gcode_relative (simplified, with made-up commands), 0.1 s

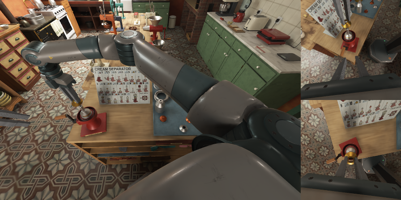R 668 101 1129, -1 0 -100, -77 -64 1, 27. L 649 316 1131, 4 -50 -86, -100 -8 0, 36. Base. Head -32 50. Camera 122 -37 1602, 54 -34 -77, -53 -85 0

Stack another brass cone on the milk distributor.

T1 G91 G1 X0.8 Y0.1 Z-11.3 A0.0 B0.0 C0.0 S0.1
